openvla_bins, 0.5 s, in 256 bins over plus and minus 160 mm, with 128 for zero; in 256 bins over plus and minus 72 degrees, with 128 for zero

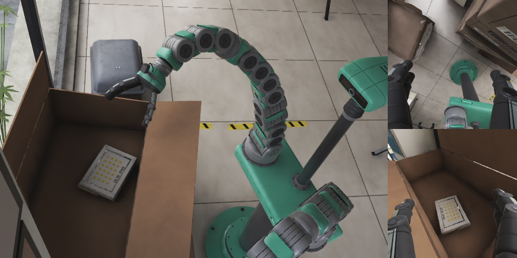R -197 -61 1223, -62 77 -14, -77 -57 30, 126, tips 0 -75 146, 12 74 146, -12 74 146. L 115 521 1271, -14 57 81, -57 -72 41, 126, tips 0 75 145, 12 -74 147, -12 -74 147. Camera 2471, 14 -57 -81

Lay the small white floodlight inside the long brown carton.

143 114 133 131 130 127 255 128 128 128 128 128 128 128 128 128 128 128 128 128 128 128 255 128 128 128 128 128 128 128 128 128
